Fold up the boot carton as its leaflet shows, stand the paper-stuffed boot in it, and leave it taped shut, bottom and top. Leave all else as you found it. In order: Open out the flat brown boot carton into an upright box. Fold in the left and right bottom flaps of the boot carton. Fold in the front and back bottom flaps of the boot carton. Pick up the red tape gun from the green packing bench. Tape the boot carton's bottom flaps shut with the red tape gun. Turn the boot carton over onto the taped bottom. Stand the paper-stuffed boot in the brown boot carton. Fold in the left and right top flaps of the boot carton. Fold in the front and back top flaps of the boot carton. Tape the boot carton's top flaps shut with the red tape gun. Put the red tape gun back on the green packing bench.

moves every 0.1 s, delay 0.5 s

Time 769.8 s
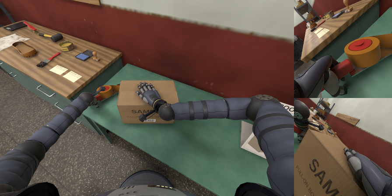C552 R495636351482591539461458582028t551605575i527643597m504653602r482645597l460623585e590580301 L406670372510599509567500426000t509484621i519470599m506474584r492477580l473443609e394607273 E500552

hold
Rt500499502r500497503 Lt491504500
Rm501494506r500497504 Lt508485502i500500497m501497499r501499495l505510496
Rm501495505r500497503 Lt509482501i500501496
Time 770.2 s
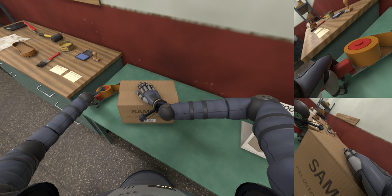C552 R495636351482591539461458582029t551605574i527643597m505653602r482645597l460623585e591580301 L406670372510599509567500425000t510481620i519470599m505474582r491476578l472444609e394607273 E500552

Rt500500501m501495505r500498502 Lt511476498i500501496l505509496
Rt499500501m501494506r500497503 Lt509474492i500501496m500499497l505509495
Rr500499501 Lt506474490i500501495l505509494
Rt499499501 L500500501t506474490m500500498l504509494
